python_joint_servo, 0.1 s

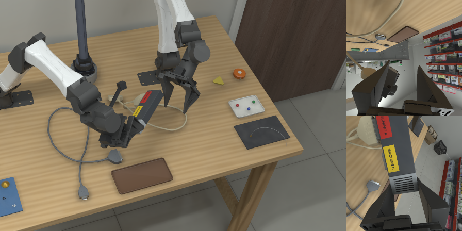R joints 29 30 65 53 56 78, 425 57 998, 9 70 -71, 59 54 60, 56. L joints -1 -32 136 25 54 -41, 349 226 960, 64 -58 -51, 75 62 23, 70. Camera 1477 -368 2391, -58 30 -76, 32 94 13
right.servo_j([0.514, 0.531, 1.143, 0.929, 0.978, 1.356])
right.gripper.move(0.056)
left.servo_j([-0.009, -0.567, 2.373, 0.441, 0.940, -0.717])
left.gripper.move(0.070)

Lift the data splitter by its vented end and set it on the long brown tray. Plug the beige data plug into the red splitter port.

right.servo_j([0.506, 0.585, 1.081, 1.013, 1.037, 1.474])
right.gripper.move(0.046)
left.servo_j([-0.009, -0.532, 2.308, 0.488, 1.027, -0.638])
